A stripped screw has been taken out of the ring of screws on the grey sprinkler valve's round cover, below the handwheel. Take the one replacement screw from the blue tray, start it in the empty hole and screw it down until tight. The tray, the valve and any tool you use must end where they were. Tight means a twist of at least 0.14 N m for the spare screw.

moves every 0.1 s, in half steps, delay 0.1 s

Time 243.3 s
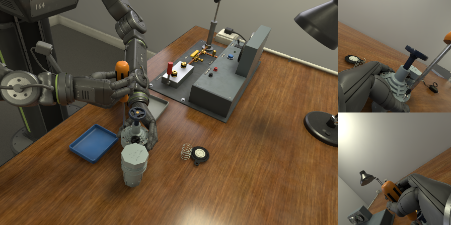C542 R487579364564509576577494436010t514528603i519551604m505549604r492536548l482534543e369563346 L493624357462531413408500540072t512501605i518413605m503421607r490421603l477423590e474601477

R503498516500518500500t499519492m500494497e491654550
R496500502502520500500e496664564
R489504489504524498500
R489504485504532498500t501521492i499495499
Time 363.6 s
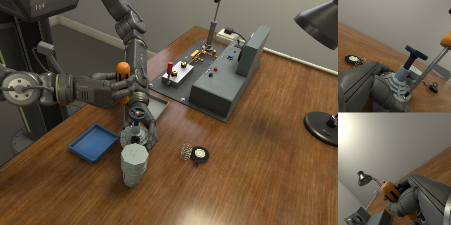C542 R487581365566510574575494434012t513528603i519552605m505553604r492537548l482534544e368566347 L493624357463531413408501540072t512501605i518413605m503421607r489421603l477423590e474601478

R496502504502522502500e486650557
R492504495502524500500
R491504491504530500500
R494504494504542498500
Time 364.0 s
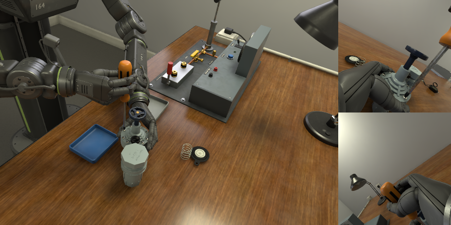C542 R488581366574512566567495426013t513528603i519552605m505553604r492537548l482534543e366587354 L493624357462531413408501540072t512501605i518413605m503421607r489421603l477423590e474601478

R496502496504552498500
R498502496504560498500
R498502496504564498500 Lt502480501
R498502498506564498500t500518493r500500499l500501499
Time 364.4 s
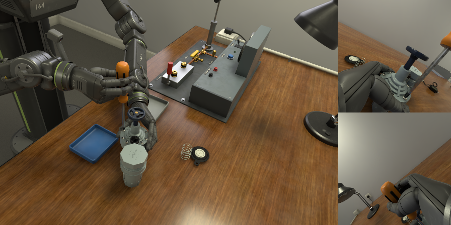C542 R487581364588511547547495412012t513528603i519552605m505553604r492537548l482534543e370610370 L493624357462531413408501540072t511501604i518413605m503421607r489421603l477423590e474601477

R500502498506564498500
R500502500504564498500e584558632
R502502502504564498500e575536605
R502502504504564498500e565520578
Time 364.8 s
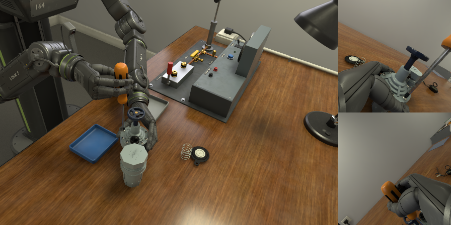C542 R488581363598510515515497401011t513529603i519552605m505553604r492537548l482535543e383624392 L493624357463531413408501540072t511501604i518413605m503421607r489421603l477423590e474601477

R502500504504562498500e561508554 L500500502
R502500502504562498500e562500540 Lt504480501
R502500504502554498500
hold
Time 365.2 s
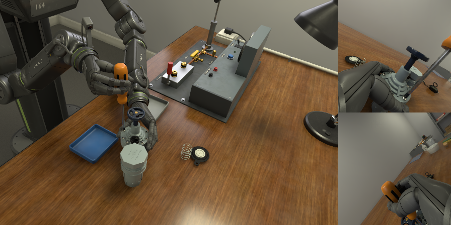C542 R488581361598510481481498402011t513529603i519552605m505553604r492537548l482535543e392626402 L493624357463531413408501540072t511501604i518413605m503421607r489421603l477423590e474601477

R502500504500518498500
hold
Rt499516495m500490496r500499499
hold
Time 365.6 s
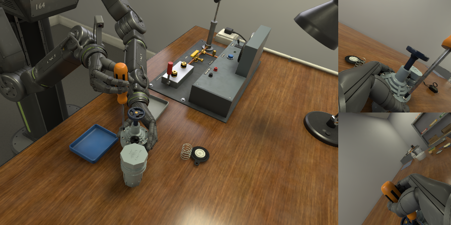C542 R487581361594509466466498406011t513529603i519552605m505553604r492537547l482535543e397626406 L493624357463531413408501540072t512501604i518413605m503421607r489421603l477423590e474601477

hold
R502498504
R502494504t500514495i499491497m500493496
Rt500506499i500497499m500497499
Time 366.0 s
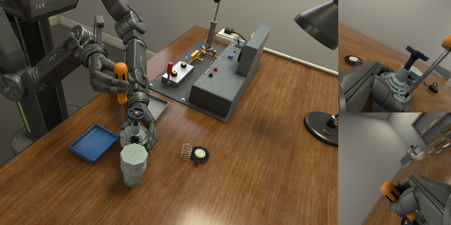C542 R487581361593509466466498406011t512528603i519551605m505552604r492537547l482535542e397626406 L493624357463531413408501540072t512501604i518413605m503421607r489421603l477423590e474601477

Rt500499500i500501500m500501500
Rt500499500i500502500
R500498502t500499500i499502500m500502500
Rt500499500
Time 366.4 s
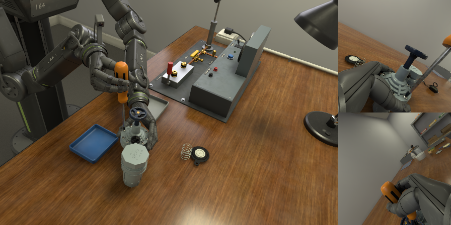C542 R488581361594509466466499406015t512526604i520553605m506554605r492537547l482535542e398626406 L493624357463531413408501540072t514501605i517413605m503422607r489422603l477423590e474601477

Ri500501500 Lt499480501
Rr500501501
R500498502500498500500e495498486
R500498502500476500500t500500499e465496450 Lt498480501i499509502
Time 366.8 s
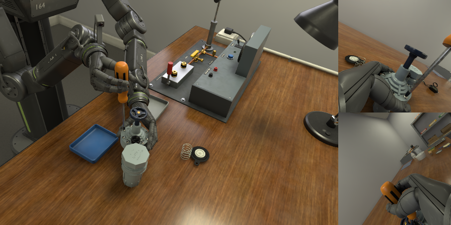C542 R488581361594509466466499406018t513525604i519554605m506555605r492537547l482535542e398626406 L493624357463531413408500539072t515501605i517413605m503422607r489422603l477423590e474601477

R498498500498452500500
R496500500498430500500e403478386
R496498500496420500500 Lt497480501i500507502
R496498504496416502500
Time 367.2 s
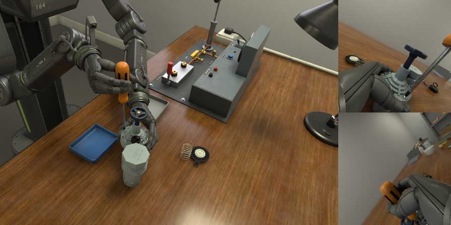C542 R488581361598509485485498401018t513525603i519554605m506555605r492537548l482535542e390625396 L493624357463531413408500539071t514501605i517414605m503422607r489422603l477423590e474601477

R498496504496416502500e389406351
R498496504498416502500
R496496504498418502500
R494496500500432500500t500501501e434338369
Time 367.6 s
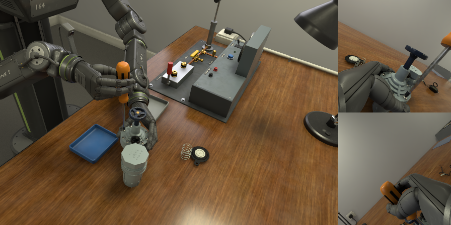C542 R488581363595510530531496405018t513524603i519554605m506555605r492537548l482535542e373613373 L493624357463531413408500539072t513501605i518413605m503422607r489422603l477423590e474601477

R492496497500448500500
R494496496500462500500
R496498498500468502500 Lt497480501
R500498500498470500500
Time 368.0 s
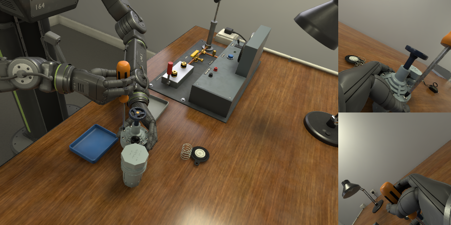C542 R487581365580510560560496420018t513525604i519555605m506555605r492537548l482535542e365590355 L493624357463531413408500539072t513501605i518413605m503422607r489422603l477423590e474601477

R498498498498470500500
R494498494498472500500t500501499
R491498489498472502500
R491498491498472502500
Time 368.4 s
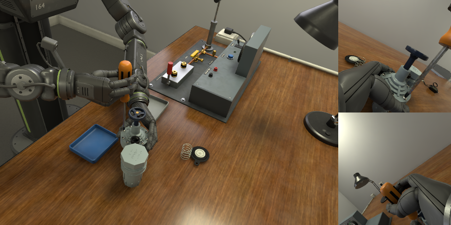C542 R488581366568510573573495432018t513525604i519555605m506555605r492537548l482535542e367570348 L493624357463531413408500539072t511502604i518413605m503422607r489421603l477423590e474601477

R494500498498470502500
R498500500498466502500t500499500
R500500502498452502500 Lt500480501i498508502r501501500
R502502502496436502500
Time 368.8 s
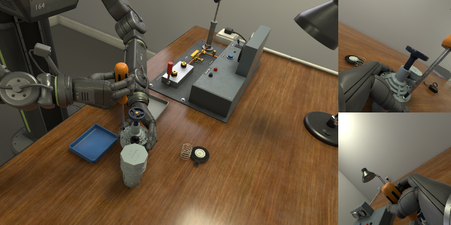C542 R486580364556510582583495445017t513525603i519555605m506555605r492537548l482535542e371559346 L493624357463531413408500539072t511502604i518413605m503422607r489421603l477423590e474601477

R500502502496424504500
R500502504496422504500
R498500504496442504500
hold
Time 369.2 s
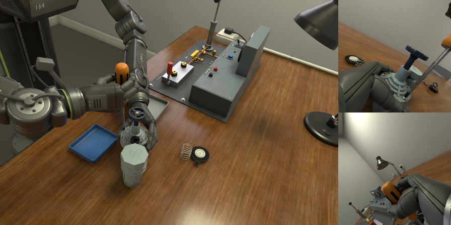C542 R485581365522512597598495479018t513525603i519555605m506555605r492537548l482535542e385556346 L493624357463531413408500539072t512502604i518413605m503422607r490421603l477423590e474601477

hold
Rt500499501i500499500m500498500r500496508l501497508 Lt501480501r500501500
Rt500501501i500497500m500496500
Rt500502501m500496500
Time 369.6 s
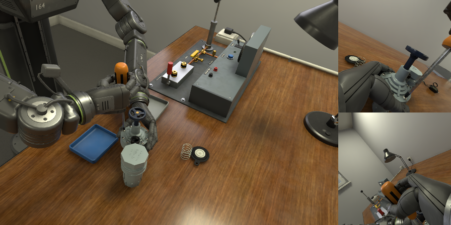C542 R484581365507513599600495493018t513524603i519554605m506555605r492537549l482535544e391556347 L493624357463531413408500539072t512502604i518413605m503422607r490421603l477423590e474601478

Rt500500501i500501500m500499500l500500502
Rt501508498i500497499m499496498r500501500l500501499
Rt502517494i499493497m499492496r500500498l500500498
Rt503522491i499489496m499489494l501500498
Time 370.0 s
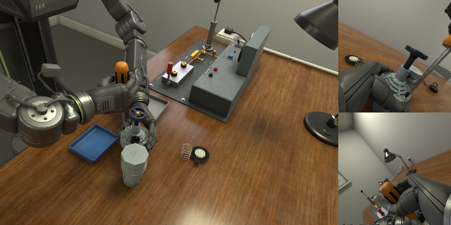C542 R485581365508514599600495493017t513525604i520554605m505554606r492534554l482533549e391556347 L493624357463531413408500539072t513501605i518413605m503422607r490422603l477423590e474601478

R500502504t502520492r500500498l501500498
R500504504502502500500i499490497m499488495r500500498l501500498
R498504504502518500500i498490497r500500498
R498504504502536500500r500500498l500500498
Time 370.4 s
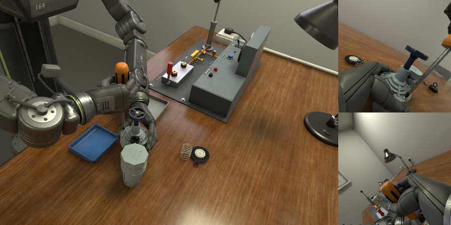C542 R485581365508514599600495492011t513529603i520552604m505552605r492535551l483533547e391556347 L493624357463531413408501540072t512502604i518413605m503422607r490422603l477423590e474601478

R498502504504552500500l500500498
R498502504504558500500t501517494r500501498
R498502502504562500500
R498500502504562500500t500518494m500490495r500501498l500501498
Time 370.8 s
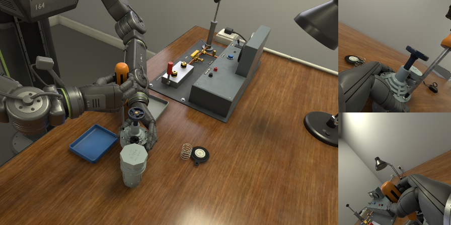C542 R486581365534512593594494466011t514528603i519551604m505551605r492537550l482533545e381557345 L492624357463531413408501540072t512501604i518413605m503422607r490421603l477423590e474601477

R498500502504560500500
R500500504504556500500
R503502510502546502500
R499504510502534504500
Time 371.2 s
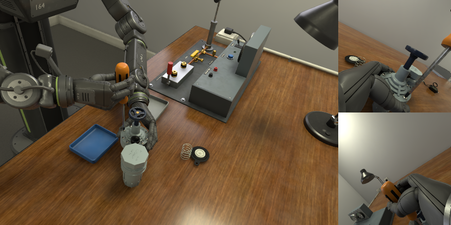C542 R487581364563510577578494438010t513529603i519551604m505551605r492538548l482534543e370562346 L493624357463531413408501540072t513501605i518413605m503422607r489422603l477423590e474601478

R503502518500522504500e482624535
R497502508502520502500e487652553
R494502500502520500500e492654566
R489504489504526498500
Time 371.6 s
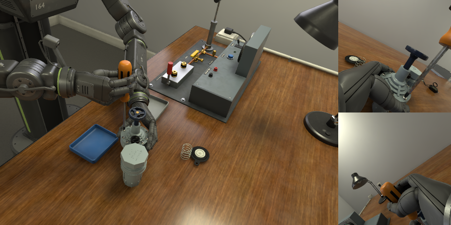C542 R488581366572512568569495428011t512528603i519551604m505551605r491538548l482534543e366579350 L493624357462531413408501540072t512501604i518413605m503422607r489421603l477423590e474601478

R493504492504536498500
R496504496504548498500
R498502496504558498500
R500502496506562498500
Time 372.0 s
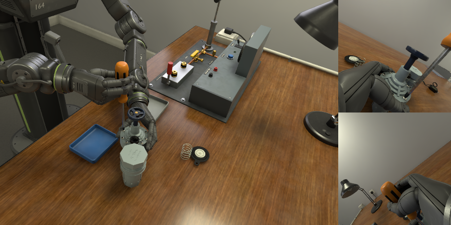C542 R487581365584511554554495416010t512528603i519551604m505551605r491538548l482534543e367603363 L492624357462531413408501540072t511501604i518413605m503422607r489421603l477423590e474601477

R500502496506564498500e577608643
R500502498504564498500
R500500500504564498500e583564636
R500500502504564498500e577542617
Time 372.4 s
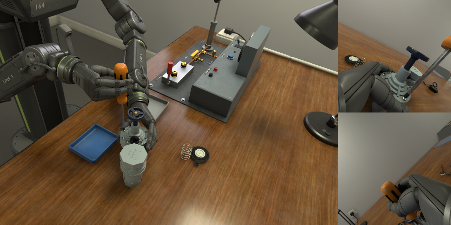C542 R487581363597510523523496403010t513529603i519551604m505551605r492538548l482534543e378621385 L493624357463531413408501540072t511501604i518413605m503422607r489421603l477423590e474601477

R502500504504562498500e568524591
R504500504504562498500e562512566
R504500504502562498500e561502546 Lt503480501i498508502
R504500504502560496500e558496528
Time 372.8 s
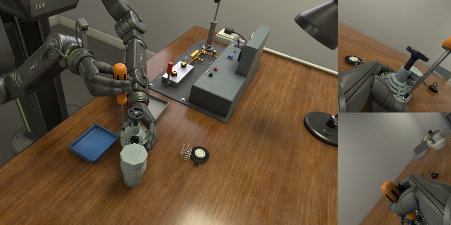C542 R487582361599510489489498401010t513529603i519551604m506551605r492537548l482534543e389627401 L493624357463531413408501540072t511501604i518413605m503421607r489421603l477423590e474601477

R502498504500544496500
R502498504500526498500t499516494r500499499l500501500
Lt504480501
R502500504500504498500
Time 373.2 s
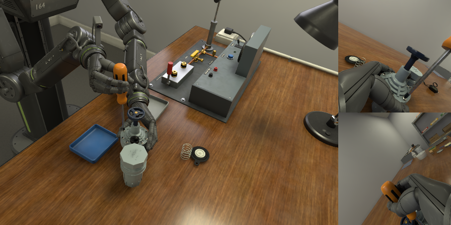C542 R487582361594509467467499406010t513529603i519551604m506551605r492537548l482534543e396626405 L493624357463531413408501540072t511501604i518413605m503421607r489421603l477423590e474601477

hold
hold
hold
R504496504t500520491i499489496m499488493
R504492504t500517493i499491497m499490495
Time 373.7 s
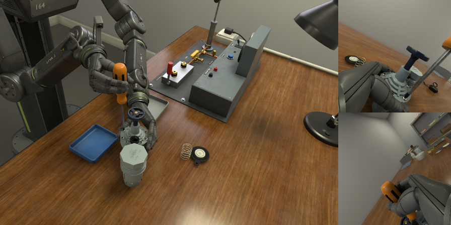C542 R487581361593509466466499406010t513529603i519551604m506551605r492537548l482535543e397626405 L493624357463531413408501540072t512501604i518413605m503422607r489421603l477423590e474601477

Rt500506498i500497499m500497498
Rt500499500i499501500m500501500
Rt500499500i500502500m500502500
Rt500499500i500502500m500502500
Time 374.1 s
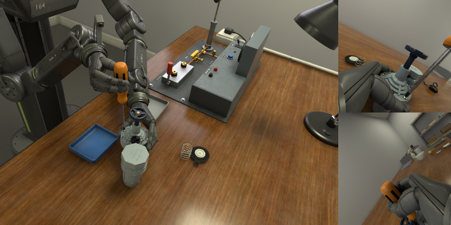C542 R487581361594509466466499406013t513527603i519552605m506552605r492537548l482535543e398626405 L493624357463531413408501540071t514501605i518413605m503422607r489422603l477423590e474601477

Rt500499500i500502500m500502500
Rt500499500
Lt499480501
R500498502500496500500e493498482
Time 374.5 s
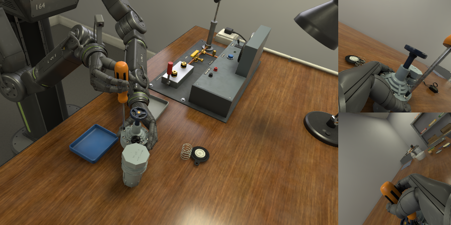C542 R488581361594509466466499406017t513525603i519554605m506554605r492537548l482535543e398626405 L493624357463531413408500539071t515501605i517413605m503422607r489422603l477423590e474601477

R500500500498474500500e460494443 Lt497480501
R498500500498448500500
R498500500498426502500e398472377
R496498502496416502500r500501500
